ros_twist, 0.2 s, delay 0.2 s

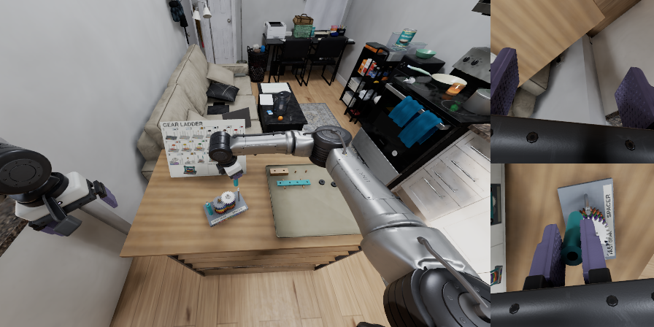R 544 -272 222, -6 -25 -97, -97 24 0, 18. L 585 137 376, 0 0 -100, 0 100 0, 94. Base. Head -40 50. Camera 219 -49 751, 49 -41 -77, -64 -77 0

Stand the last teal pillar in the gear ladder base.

right_twist: {linear: {x: -0.042, y: 0.005, z: -0.022}, angular: {x: 0.00, y: 0.00, z: 0.00}}
right_gripper: {position: 0.000}
left_twist: {linear: {x: 0.000, y: 0.000, z: 0.000}, angular: {x: 0.00, y: 0.00, z: 0.00}}
left_gripper: {position: 0.094}
cmd_vel: {linear: {x: 0.000, y: 0.000}, angular: {z: 0.00}}
head: {pan: 0.00, tilt: 0.00}
